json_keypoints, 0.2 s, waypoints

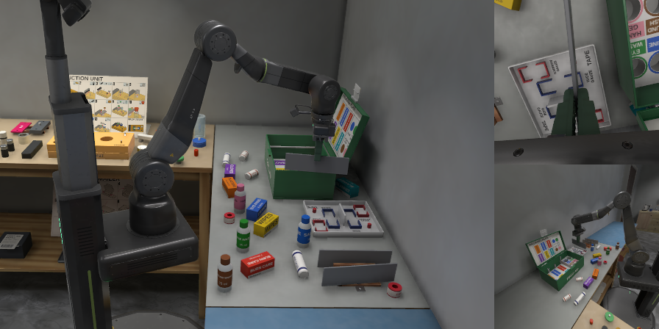R 581 -107 1007, 0 -1 -100, 52 85 -1, 3. Base. Camera -279 -1318 1642, 41 81 -42, 90 -43 4
{"arm": {"points": [581.6, -106.1, 1127.2, 575.4, -116.9, 1007.3, 587.3, -97.5, 1007.1]}, "base": [0.0, 0.0, 0.000]}

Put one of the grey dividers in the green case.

{"arm": {"points": [606.4, -8.1, 1137.2, 600.5, -16.5, 1017.2, 612.0, -0.1, 1017.2]}, "base": [0.1, -0.3, 0.000]}
